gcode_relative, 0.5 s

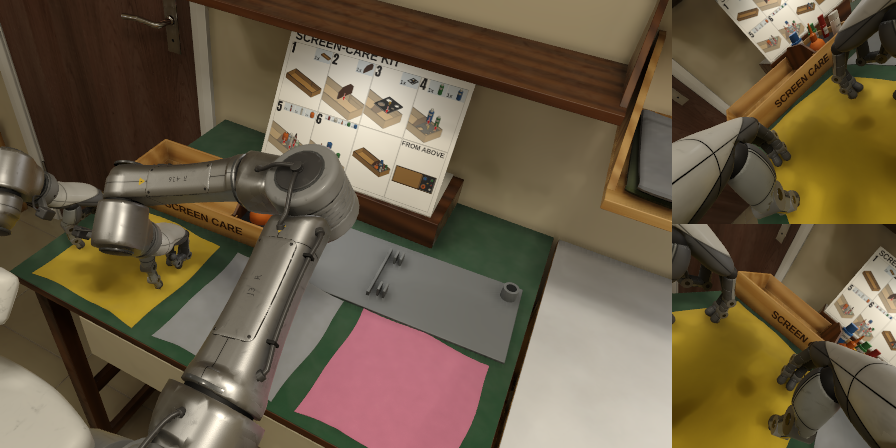R 513 102 16, 0 0 -100, 100 7 0, 43, tips 14 21 134, 26 80 135, 7 80 135, -11 44 71. L 529 288 17, 0 0 -100, -97 24 0, 43, tips 14 -21 134, 25 -80 136, 7 -81 135, -11 -43 71. Base. Camera -63 -428 800, 72 24 -65, 39 -92 9

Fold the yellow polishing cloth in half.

T1 G91 G1 X-0.2 Y-0.2 Z-2.8 A0.0 B0.0 C0.0 S43.5
T1 M100 (middle) 1.0 1.0 -0.1
T2 G91 G1 X-0.2 Y0.0 Z-3.4 A0.0 B0.0 C0.0 S40.2
T2 M100 (thumb) -0.2 -3.5 0.0
T2 M100 (middle) 0.0 1.2 -0.2
